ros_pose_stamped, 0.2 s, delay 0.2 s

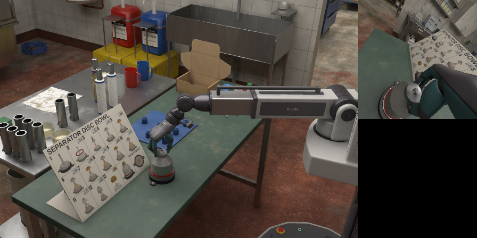R 684 346 122, 1 0 -100, 68 73 1, 36, tips 15 18 122, 23 70 123, 6 67 122, -8 29 64, -16 31 56. Base. Camera 96 1568 1077, 33 -80 -51, -92 -39 1
pose: {position: {x: 0.6839, y: 0.3463, z: 0.1222}, orientation: {x: 0.365, y: 0.931, z: 0.003, w: 0.001}}
gripper: {position: 0.0357}
thumb: {thumb_x: 0.0150, thumb_y: 0.0175, thumb_z: 0.1217}
index: {index_x: 0.0232, index_y: 0.0699, index_z: 0.1233}
middle: {middle_x: 0.0063, middle_y: 0.0666, middle_z: 0.1217}
ring: {ring_x: -0.0076, ring_y: 0.0290, ring_z: 0.0644}
little: {little_x: -0.0165, little_y: 0.0314, little_z: 0.0563}
base: {forward: 0.0000, left: 0.0000, turn_left: 0.000}

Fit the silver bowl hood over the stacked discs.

pose: {position: {x: 0.6826, y: 0.3481, z: 0.1229}, orientation: {x: 0.365, y: 0.931, z: 0.003, w: 0.001}}
gripper: {position: 0.0210}
thumb: {thumb_x: 0.0168, thumb_y: 0.0356, thumb_z: 0.1177}
index: {index_x: 0.0220, index_y: 0.0591, index_z: 0.1213}
middle: {middle_x: 0.0063, middle_y: 0.0608, middle_z: 0.1198}
ring: {ring_x: -0.0079, ring_y: 0.0293, ring_z: 0.0631}
little: {little_x: -0.0159, little_y: 0.0315, little_z: 0.0570}
